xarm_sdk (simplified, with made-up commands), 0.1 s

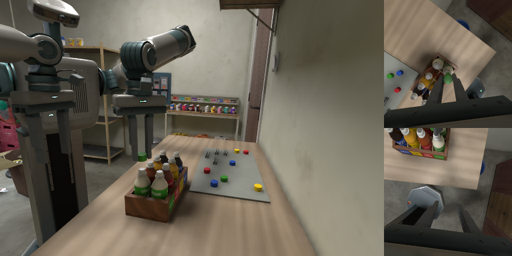R 410 -156 979, 0 0 -100, 40 -92 0, 60. L 582 -5 976, 1 0 -100, -36 -93 0, 27. Base. Camera 978 -325 1180, -56 79 -24, 81 59 4
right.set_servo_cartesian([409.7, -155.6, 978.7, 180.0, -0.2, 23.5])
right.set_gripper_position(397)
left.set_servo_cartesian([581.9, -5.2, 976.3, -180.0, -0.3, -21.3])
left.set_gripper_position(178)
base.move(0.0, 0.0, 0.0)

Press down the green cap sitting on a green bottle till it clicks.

right.set_servo_cartesian([410.0, -155.6, 978.5, 180.0, -0.2, 23.5])
left.set_servo_cartesian([582.1, -5.7, 981.3, -180.0, -0.3, -21.4])
left.set_gripper_position(0)
base.move(0.0, -0.1, 0.0)
